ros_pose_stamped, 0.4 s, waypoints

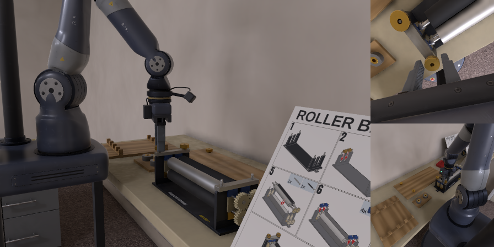R 288 -152 118, 0 0 -100, -29 -96 0, 34. Base. Camera -94 -979 337, 48 86 -17, 87 -49 0
pose: {position: {x: 0.2884, y: -0.1523, z: 0.1179}, orientation: {x: -0.989, y: 0.147, z: 0.001, w: 0.002}}
gripper: {position: 0.0344}
base: {forward: 0.0000, left: 0.0000, turn_left: 0.000}

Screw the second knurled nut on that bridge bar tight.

pose: {position: {x: 0.2884, y: -0.1523, z: 0.1179}, orientation: {x: -0.958, y: -0.287, z: 0.002, w: 0.002}}
base: {forward: 0.0000, left: 0.0001, turn_left: 0.000}
